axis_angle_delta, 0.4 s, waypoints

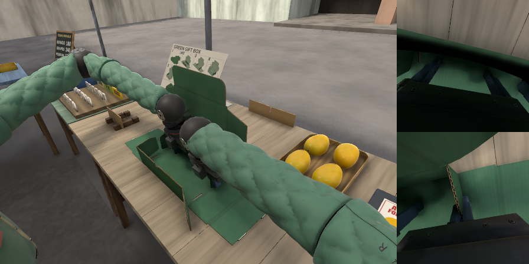R 640 -125 17, 28 0 -96, 1 -100 0, 2. L 651 35 16, 17 0 -99, 0 -100 0, 104. Base. Camera 298 -484 513, 53 66 -53, 76 -65 -5

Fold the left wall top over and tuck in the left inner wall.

right position: 0.3 0.0 -1.6; rotation: -0.13 0.99 -0.08 1.0; gripper: 0.0
left position: 0.1 0.1 1.5; rotation: -0.30 -0.60 0.74 0.7; gripper: 7.8
base: 0.0 0.0 0.0
